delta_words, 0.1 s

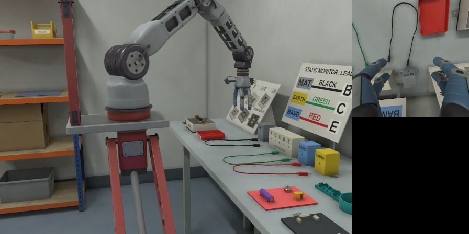R 323 287 1659, 0 100 0, -10 0 99, 99, tips 18 -58 147, 18 57 147, -18 57 147, -18 -57 147. Base. Camera 467, 0 20 98, 100 2 0

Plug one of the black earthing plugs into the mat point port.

R right 21 down 51 near 4 cw 5 close 14t500505500i500489500m500489500r500511500 B500500500
